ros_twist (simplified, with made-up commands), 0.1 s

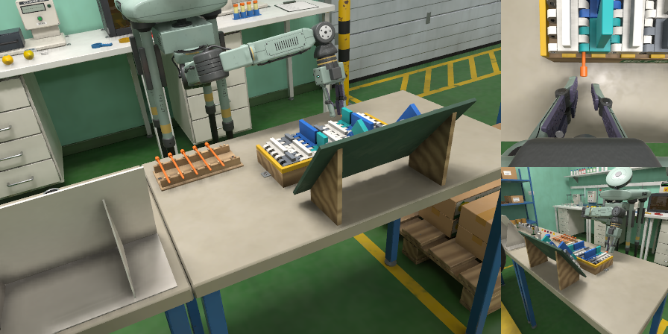R 721 326 902, 35 1 -94, 1 -100 0, 24. Base. Camera 1792 -378 1462, -81 29 -51, 39 91 -10

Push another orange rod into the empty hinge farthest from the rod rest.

twist: {linear: {x: -0.013, y: -0.046, z: 0.005}, angular: {x: 0.00, y: 0.00, z: 0.00}}
gripper: {position: 0.024}
cmd_vel: {linear: {x: 0.000, y: 0.000}, angular: {z: 0.00}}
